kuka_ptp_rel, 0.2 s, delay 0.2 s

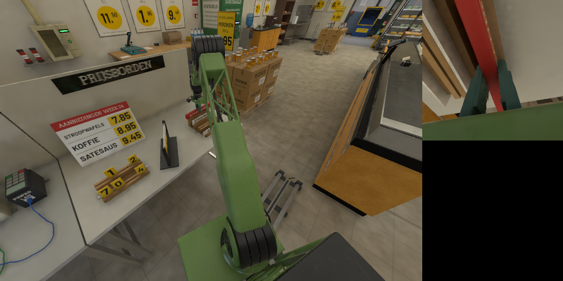R joints 12 51 80 0 49 -122, 983 -196 102, 0 0 -100, 94 35 0, 17. Torso joints 716. Base. Camera 14 159 760, 64 -31 -70, -44 -90 0

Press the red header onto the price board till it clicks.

PTP_REL {A1 0.00, A2 -0.83, A3 -0.30, A4 0.00, A5 1.12, A6 0.00}
GRIP(0.0)
